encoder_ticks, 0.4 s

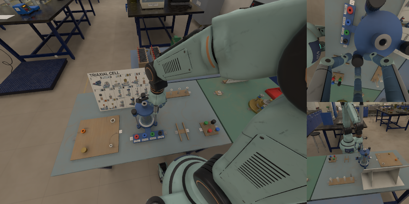R joints -22 3 124 -3 47 39, 333 134 231, 0 0 -100, 96 -27 0, 34, tips 0 -25 147, 21 12 147, -22 13 147. Torso joints 304. Base. Camera 41 198 718, 56 -9 -82, -16 -99 0
1799,2086,3460,2019,2586,2494,34,0,-25,147,21,12,147,-22,13,147,304,0,0,2048

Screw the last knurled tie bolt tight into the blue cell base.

1799,2087,3459,2018,2588,1883,34,0,-25,147,21,12,146,-22,13,147,304,0,0,2048
